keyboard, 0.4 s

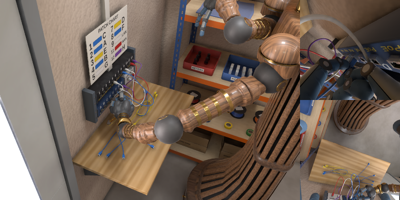R 384 661 1340, 13 97 -20, -71 -5 -70, 195, tips 0 -118 175, 118 0 175, 0 125 171, -125 0 171. L -118 1040 1214, -17 1 99, -99 0 -17, 0, tips 0 -21 148, 11 -6 178, 0 24 104, -11 -6 178. Base. Camera 1254, 3 66 75, 100 -5 0

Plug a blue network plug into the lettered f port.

L> a5
